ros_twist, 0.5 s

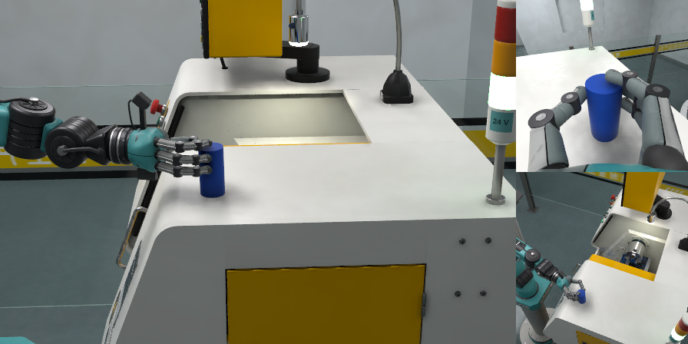R 510 -125 1423, 97 -25 -1, -25 -97 0, 34, tips 0 -22 120, 19 10 120, 0 26 123, -19 26 123. Camera 529 -1418 1871, 5 94 -35, 100 -5 -1

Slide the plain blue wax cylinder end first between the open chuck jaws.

twist: {linear: {x: 0.046, y: 0.159, z: 0.044}, angular: {x: -0.62, y: 0.24, z: 0.28}}
gripper: {position: 0.019}
thumb: {thumb_x: 0.000, thumb_y: -0.004, thumb_z: 0.002}
index: {index_x: 0.000, index_y: 0.000, index_z: 0.000}
middle: {middle_x: 0.000, middle_y: 0.004, middle_z: 0.002}
ring: {ring_x: 0.000, ring_y: 0.000, ring_z: 0.000}
